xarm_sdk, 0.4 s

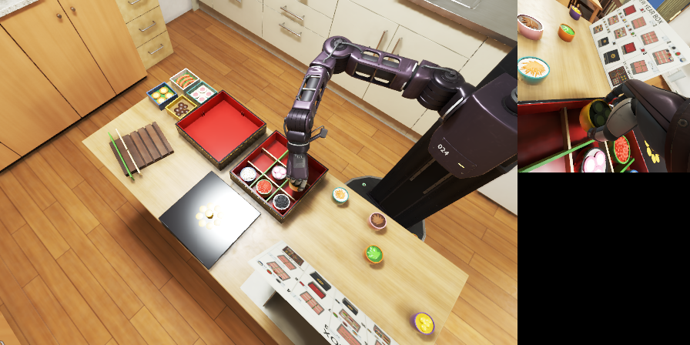R 496 -220 94, 1 0 -100, 52 85 0, 33, tips 13 8 105, 13 69 106, 5 38 52, -8 36 47, -18 35 43. Base. Camera 824 19 879, -27 -38 -89, -83 56 2
arm.set_servo_cartesian([496.1, -220.3, 94.1, 179.8, 0.4, 148.4])
arm.set_gripper_position(346)
arm.move_thumb(12.6, 8.2, 104.6)
arm.move_index(13.0, 69.3, 105.5)
arm.move_middle(5.2, 37.8, 52.4)
arm.move_ring(-8.1, 35.7, 47.3)
arm.move_little(-18.2, 34.9, 43.0)
base.move(0.0, 0.0, 0.0)

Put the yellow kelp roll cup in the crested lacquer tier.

arm.set_servo_cartesian([496.2, -221.1, 57.9, 179.8, 0.4, 148.4])
arm.set_gripper_position(186)
arm.move_thumb(12.8, 20.9, 103.7)
arm.move_index(13.8, 57.6, 104.6)
arm.move_middle(5.2, 37.8, 52.3)
arm.move_ring(-8.2, 35.8, 47.0)
arm.move_little(-17.7, 34.2, 43.5)
base.move(0.0, -0.2, 0.0)
